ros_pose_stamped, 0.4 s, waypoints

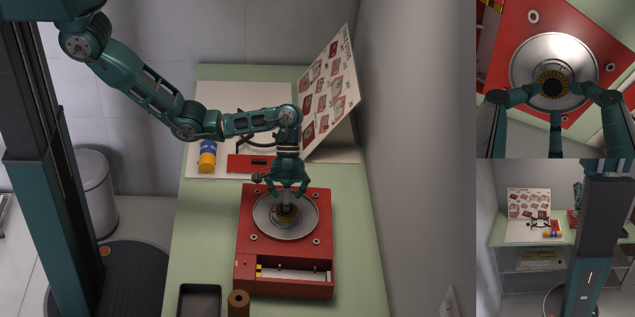R 584 -127 143, 5 -1 -100, 5 100 0, 51, tips 0 -34 153, 29 17 153, -29 17 152. Base. Camera 474 -1227 1370, -2 71 -70, 100 3 1
pose: {position: {x: 0.5842, y: -0.1270, z: 0.1427}, orientation: {x: 0.027, y: 0.999, z: -0.002, w: 0.023}}
gripper: {position: 0.0506}
thumb: {thumb_x: 0.0000, thumb_y: -0.0340, thumb_z: 0.1528}
index: {index_x: 0.0292, index_y: 0.0168, index_z: 0.1527}
middle: {middle_x: -0.0287, middle_y: 0.0166, middle_z: 0.1525}
base: {forward: 0.0000, left: 0.0000, turn_left: 0.000}

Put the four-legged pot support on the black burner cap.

pose: {position: {x: 0.5778, y: -0.0810, z: 0.1423}, orientation: {x: -0.037, y: 0.990, z: -0.015, w: 0.136}}
gripper: {position: 0.1027}
thumb: {thumb_x: 0.0000, thumb_y: -0.0617, thumb_z: 0.1524}
index: {index_x: 0.0538, index_y: 0.0308, index_z: 0.1523}
middle: {middle_x: -0.0533, middle_y: 0.0305, middle_z: 0.1526}
